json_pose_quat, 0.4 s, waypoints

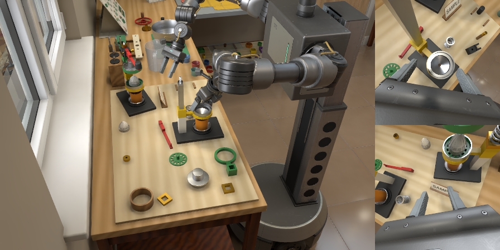R 568 -255 167, 47 33 -82, 57 -82 0, 49. L 450 36 179, 27 -41 -87, -85 -53 -1, 98. Base. Camera 701 1213 1046, -12 -76 -63, -99 17 -2
{"right": {"position": [0.568, -0.255, 0.167], "rotation": [0.092, -0.910, -0.285, -0.286], "gripper": 0.049}, "left": {"position": [0.450, 0.036, 0.179], "rotation": [0.119, 0.846, -0.468, 0.227], "gripper": 0.098}, "base": [0.000, 0.000, 0.000]}

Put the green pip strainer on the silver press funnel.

{"right": {"position": [0.568, -0.254, 0.167], "rotation": [0.091, -0.910, -0.286, -0.286]}, "left": {"position": [0.517, 0.121, 0.186], "rotation": [0.090, 0.899, -0.389, 0.181]}}
